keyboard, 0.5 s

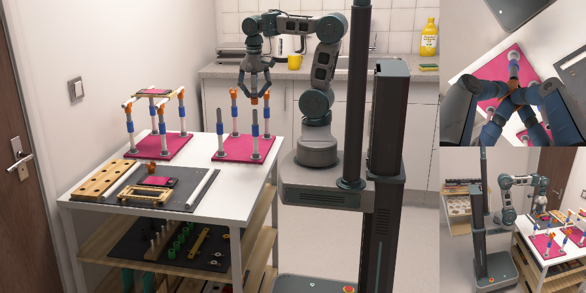R 109 486 1720, -2 100 3, -99 -2 11, 23, tips 0 -21 157, 10 0 151, 0 21 157, -8 0 151. Base. Camera 1578, -2 38 93, 100 6 0

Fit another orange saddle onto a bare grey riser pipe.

> f25 s1 k1 e4 l1 x15
